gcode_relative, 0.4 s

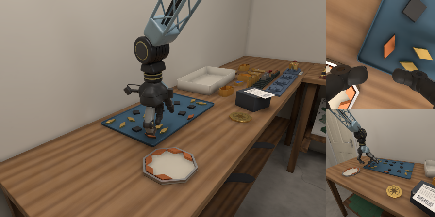R 757 45 56, 0 -4 -100, 4 -100 4, 35, tips 0 -30 158, 30 118 163, 0 27 160, -30 125 157. Camera 515 715 445, 28 -87 -41, -96 -30 -2

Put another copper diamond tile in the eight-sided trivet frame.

G91 G1 X23.3 Y-14.2 Z-11.5 A-0.2 B0.2 C4.1 S34.6
M100 (index) 0.0 1.1 -1.4
